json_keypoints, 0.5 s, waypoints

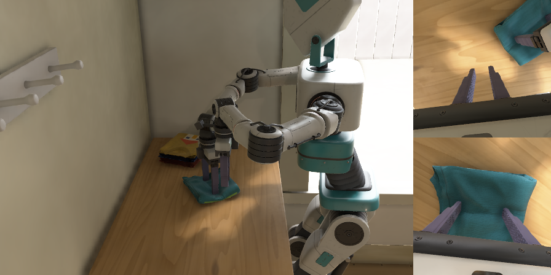R 458 84 20, 0 0 -100, -53 85 0, 100. L 362 256 143, 1 0 -100, 9 -100 0, 32. Base. Camera 81 1556 887, 23 -89 -40, -97 -24 -4
{"right": {"points": [458.9, 84.0, 140.2, 490.0, 33.2, 20.0, 426.7, 134.9, 20.3]}, "left": {"points": [361.0, 256.3, 263.0, 364.3, 230.5, 143.0, 359.6, 282.3, 143.1]}, "base": [0.0, 0.0, 0.000]}

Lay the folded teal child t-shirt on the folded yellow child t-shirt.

{"right": {"points": [478.4, 104.8, 137.3, 474.8, 45.1, 17.3, 481.6, 164.7, 17.4]}, "left": {"points": [360.1, 258.3, 262.4, 357.3, 232.5, 142.4, 363.5, 284.2, 142.4]}}
